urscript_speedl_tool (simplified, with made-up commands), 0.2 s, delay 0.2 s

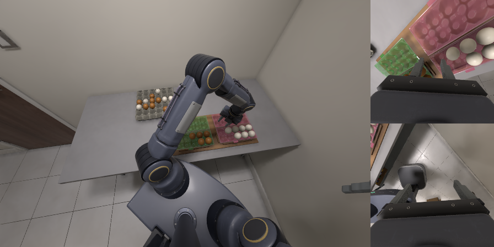R 527 412 -7, 0 100 0, 82 0 -57, 110. L 236 651 414, -19 97 12, 83 22 -52, 43. Base. Head 35 58. Camera 1567, 0 85 53, 100 0 0

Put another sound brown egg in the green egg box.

right: speedl(in_tool([0.000, 0.000, 0.000, 0.00, 0.00, 0.00]), a=5)
right: rq_move(0)
left: speedl(in_tool([-0.016, -0.242, 0.053, -0.01, -0.07, -0.32]), a=5)
left: rq_move(154)
set_base([0.000, 0.000, 0.00])
set_head([0.00, 0.00])
